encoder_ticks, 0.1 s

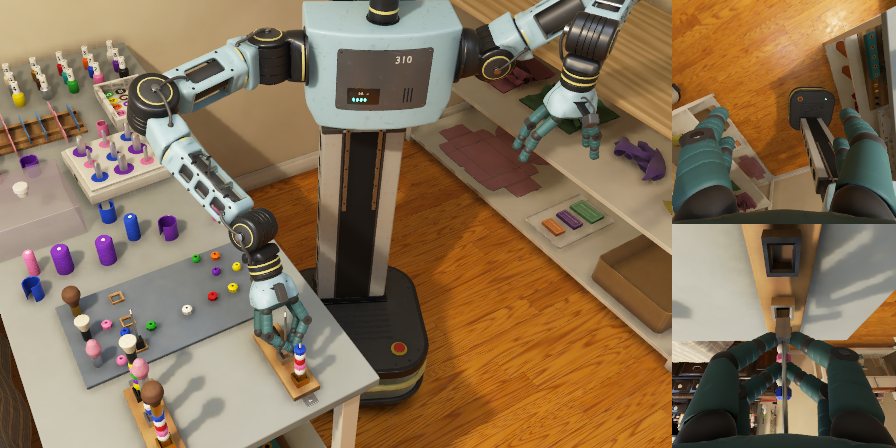R joints 93 58 -116 102 67 -35 -57, 572 -222 76, 52 25 -82, -43 90 0, 10, tips 18 -13 130, 19 13 131, -19 5 128, -19 -7 127. L joints -9 130 31 111 -47 90 -54, 385 277 361, 0 0 -100, 0 -100 0, 112, tips 19 66 131, 19 -66 131, -19 -66 131, -19 66 131. Torso joints 694. Base. Camera 1333 -246 1076, -73 10 -68, 10 99 4
3110,2703,724,3213,2806,1653,1395,10,18,-13,130,19,13,131,-19,5,128,-19,-7,127,1944,3524,2396,3316,1511,3073,1431,112,19,66,131,19,-66,131,-19,-66,131,-19,66,131,694,0,0,2048

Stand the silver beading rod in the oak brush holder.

3105,2702,724,3211,2801,1658,1401,0,18,-3,126,19,-3,124,-19,-2,124,-19,-1,125,1944,3524,2396,3315,1511,3073,1431,112,19,66,131,19,-66,131,-19,-66,131,-19,66,131,694,0,0,2048
